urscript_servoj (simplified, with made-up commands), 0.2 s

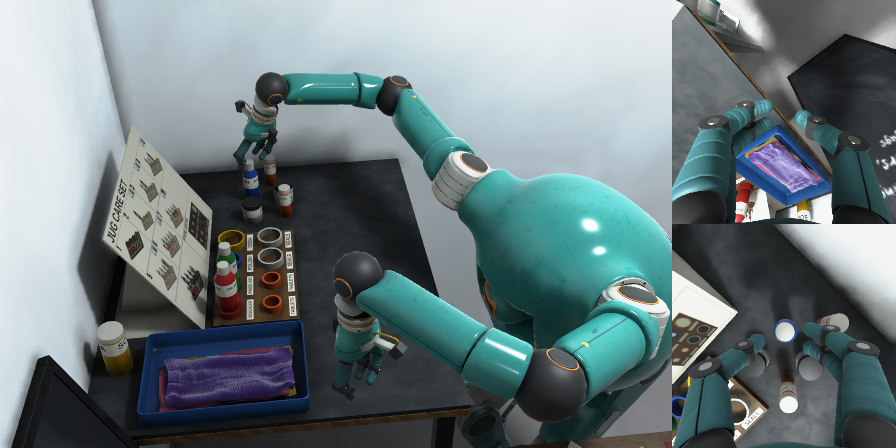R joints 143 128 -100 93 -102 91 -32, 397 -691 132, 16 -36 -92, -91 -41 0, 42, tips 0 -30 145, 12 29 147, -12 29 146. L joints 140 55 -80 91 -69 97 96, 523 77 164, 1 0 -100, 88 48 0, 24, tips 0 21 145, 12 -20 146, -12 -21 146. Torso joints 304. Base. Camera 900 772 1110, -35 -71 -61, -89 46 -3
right: servoj([2.5019, 2.2298, -1.7436, 1.6250, -1.7850, 1.5880, -0.5569])
right: rq_move(170)
right: set_thumb([0.000, -0.030, 0.145])
right: set_index([0.012, 0.029, 0.147])
right: set_middle([-0.012, 0.029, 0.146])
left: servoj([2.4370, 0.9668, -1.4011, 1.5884, -1.2007, 1.6855, 1.6739])
left: rq_move(206)
left: set_thumb([0.000, 0.021, 0.145])
left: set_index([0.012, -0.020, 0.146])
left: set_middle([-0.012, -0.021, 0.146])
set_torso([0.304])
set_base([0.000, 0.000, 0.0000])

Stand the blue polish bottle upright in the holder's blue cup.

right: servoj([2.4874, 2.2278, -1.7692, 1.6141, -1.7815, 1.5466, -0.5590])
right: rq_move(169)
right: set_index([0.012, 0.030, 0.147])
left: rq_move(205)
left: set_thumb([0.000, 0.022, 0.146])
left: set_middle([-0.012, -0.021, 0.147])
set_base([0.000, 0.000, -0.0001])
